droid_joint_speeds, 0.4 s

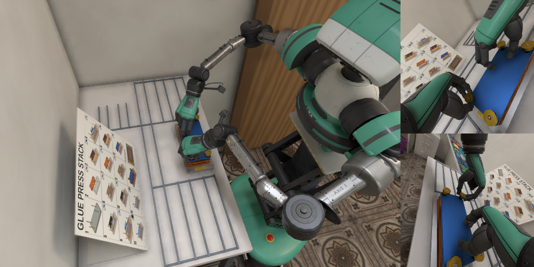R joints 42 69 -50 111 88 -46 -26, 464 -199 75, 6 9 -99, 56 82 11, 38, tips 15 20 124, 23 73 126, 6 73 125, -10 40 66, -22 39 60. L joints 80 23 -91 101 43 -64 59, 485 -66 79, 0 0 -100, -89 46 0, 15, tips 14 -31 123, 24 -63 125, 5 -60 124, -10 -43 56, -22 -41 51. Torso joints 263. Base. Camera 654 489 948, -20 -59 -78, -97 25 6

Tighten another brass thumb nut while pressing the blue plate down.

[0.00, 0.00, 0.00, 0.00, 0.00, 0.00, 0.00, 0.63, 0.000, 0.000, 0.000, 0.000, 0.000, 0.000, 0.000, 0.000, 0.000, 0.000, 0.000, 0.000, 0.000, 0.000, 0.000, 0.00, 0.02, 0.01, 0.00, 0.02, 0.04, -0.05, 1.00, 0.003, -0.003, 0.000, 0.000, 0.000, 0.000, 0.001, 0.004, -0.001, 0.000, 0.000, 0.000, 0.000, 0.000, 0.000, 0.000, 0.000, 0.000, 0.000]
